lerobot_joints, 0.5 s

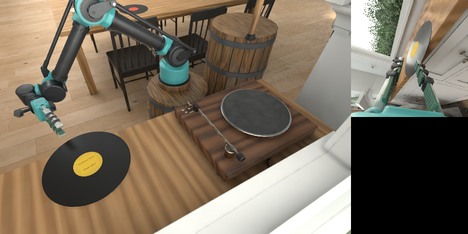R joints 1 53 141 84 112 -11, 828 182 46, -35 93 -10, 18 -3 -98, 34. Camera 671 844 630, -33 -62 -72, -88 47 0
{"j1.pos": 1.3, "j2.pos": 53.1, "j3.pos": 140.6, "j4.pos": 84.1, "j5.pos": 111.6, "j6.pos": -11.3, "grip.pos": 29}

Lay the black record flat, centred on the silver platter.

{"j1.pos": 0.7, "j2.pos": 59.4, "j3.pos": 147.0, "j4.pos": 89.7, "j5.pos": 109.9, "j6.pos": -0.3, "grip.pos": 29}
